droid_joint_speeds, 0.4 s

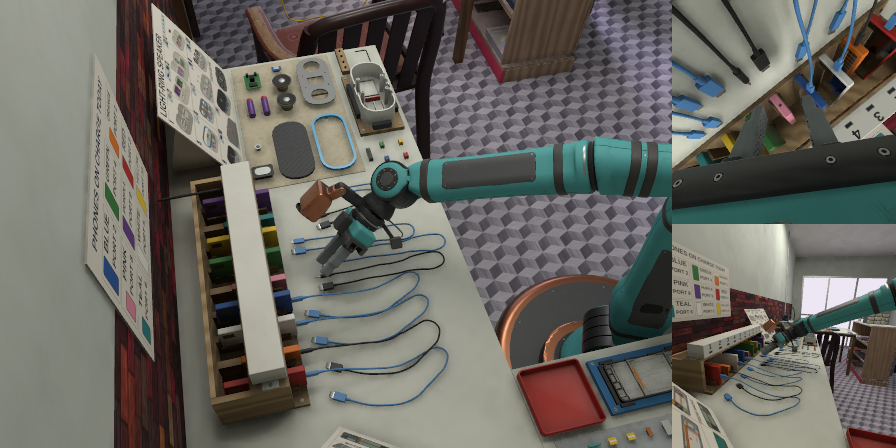R joints 39 0 115 64 46 -55, 673 -319 919, 80 17 -58, 16 87 47, 41. Camera 889 310 1964, -21 -55 -81, -92 39 -3

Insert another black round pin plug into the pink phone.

[-0.14, -0.13, 0.13, -0.69, -0.52, 0.02, 0.86]
